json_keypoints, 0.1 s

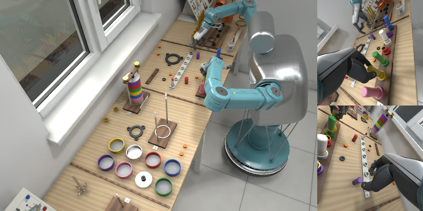R 502 -286 98, 0 0 -100, 77 64 0, 25, tips 14 19 124, 15 74 125, 6 44 74. L 440 -3 93, 0 -1 -100, -50 87 -1, 5, tips 15 -34 123, 15 -64 125, 6 -45 64. Base. Camera 467 1139 1177, 15 -63 -76, -98 -17 -5
{"right": {"points": [502.4, -285.5, 217.8, 484.9, -300.4, 97.9, 519.2, -271.5, 97.7], "thumb": [14.5, 19.2, 124.1], "index": [14.8, 74.3, 125.0], "middle": [6.4, 43.7, 74.0]}, "left": {"points": [439.7, -2.0, 213.4, 433.6, 8.0, 93.3, 446.0, -13.5, 93.4], "thumb": [15.2, -34.5, 122.9], "index": [15.4, -64.1, 124.7], "middle": [6.4, -44.5, 63.9]}, "base": [0.0, 0.0, 0.000]}

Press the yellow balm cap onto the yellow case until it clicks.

{"right": {"points": [502.9, -285.3, 217.5, 485.4, -300.1, 97.6, 519.5, -271.4, 97.4], "thumb": [14.6, 19.3, 124.2], "index": [14.7, 74.2, 125.0], "middle": [6.4, 43.8, 74.2]}, "left": {"points": [440.3, -1.5, 201.3, 435.1, 6.9, 81.3, 445.1, -10.4, 81.4], "thumb": [22.2, -78.5, 95.9], "index": [25.4, -17.1, 94.7], "middle": [6.4, -45.3, 62.9]}, "base": [-0.1, -0.2, 0.000]}
